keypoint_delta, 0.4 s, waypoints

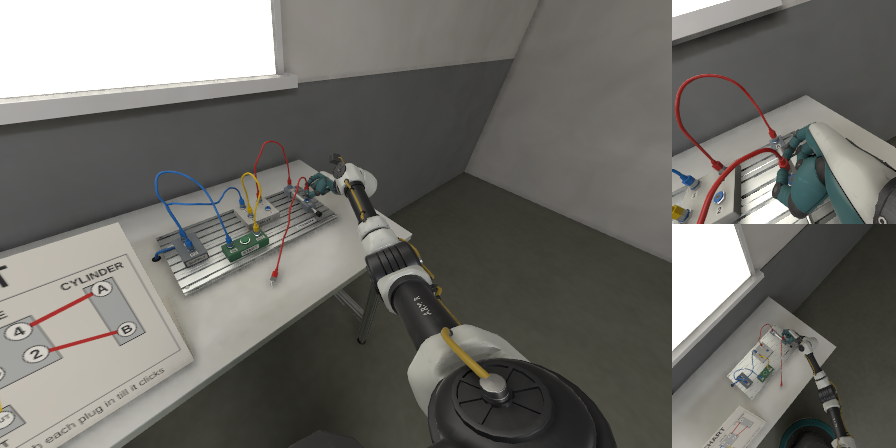R -72 484 725, -81 59 -4, -6 0 100, 4, tips 18 33 106, 19 59 108, 7 45 63, -10 42 56, -22 42 51. Base. Head -41 36. Camera 565, 5 65 76, 100 -7 0

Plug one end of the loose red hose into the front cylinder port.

R501501500499499505499499496t502509496i501489495m500499500r500501500l500500500 B500500500 E500500
